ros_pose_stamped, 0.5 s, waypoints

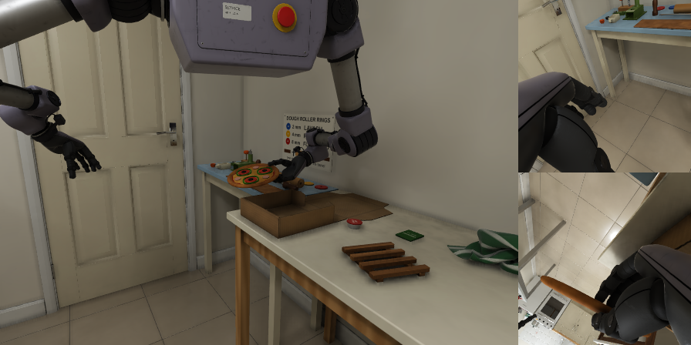R 390 -221 159, -15 95 28, -4 27 -96, 13, tips 15 40 124, 22 67 125, 5 69 124, -13 71 121, -32 68 109. L 399 400 175, -12 -33 -94, -94 35 0, 96, tips 15 12 123, 26 -105 124, 5 -106 125, -16 -106 122, -40 -102 103. Base. Camera -603 173 370, 92 -32 -22, -33 -94 2
right_pose: {position: {x: 0.3903, y: -0.2210, z: 0.1594}, orientation: {x: -0.599, y: -0.050, z: 0.062, w: 0.797}}
right_gripper: {position: 0.0126}
right_thumb: {thumb_x: 0.0150, thumb_y: 0.0404, thumb_z: 0.1240}
right_index: {index_x: 0.0222, index_y: 0.0666, index_z: 0.1253}
right_middle: {middle_x: 0.0050, middle_y: 0.0694, middle_z: 0.1240}
right_ring: {ring_x: -0.0129, ring_y: 0.0706, ring_z: 0.1209}
right_little: {little_x: -0.0324, little_y: 0.0679, little_z: 0.1095}
left_pose: {position: {x: 0.3993, y: 0.4002, z: 0.1751}, orientation: {x: 0.563, y: -0.807, z: 0.101, w: 0.145}}
left_gripper: {position: 0.0960}
left_thumb: {thumb_x: 0.0153, thumb_y: 0.0123, thumb_z: 0.1230}
left_index: {index_x: 0.0259, index_y: -0.1055, index_z: 0.1244}
left_middle: {middle_x: 0.0050, middle_y: -0.1062, middle_z: 0.1253}
left_ring: {ring_x: -0.0161, ring_y: -0.1063, ring_z: 0.1217}
left_little: {little_x: -0.0397, little_y: -0.1020, little_z: 0.1032}
base: {forward: 0.0000, left: 0.0000, turn_left: 0.000}

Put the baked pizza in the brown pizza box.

right_pose: {position: {x: 0.3156, y: -0.2755, z: 0.1913}, orientation: {x: -0.593, y: -0.089, z: 0.113, w: 0.792}}
right_gripper: {position: 0.0000}
right_thumb: {thumb_x: 0.0160, thumb_y: 0.0486, thumb_z: 0.1215}
right_index: {index_x: 0.0215, index_y: 0.0615, index_z: 0.1238}
right_middle: {middle_x: 0.0050, middle_y: 0.0668, middle_z: 0.1235}
right_ring: {ring_x: -0.0131, ring_y: 0.0705, ring_z: 0.1209}
right_little: {little_x: -0.0326, little_y: 0.0677, little_z: 0.1095}
left_pose: {position: {x: 0.3993, y: 0.4003, z: 0.1753}, orientation: {x: 0.563, y: -0.807, z: 0.101, w: 0.145}}
left_thumb: {thumb_x: 0.0155, thumb_y: 0.0114, thumb_z: 0.1232}
left_index: {index_x: 0.0259, index_y: -0.1054, index_z: 0.1244}
base: {forward: 0.0002, left: -0.0002, turn_left: 0.001}
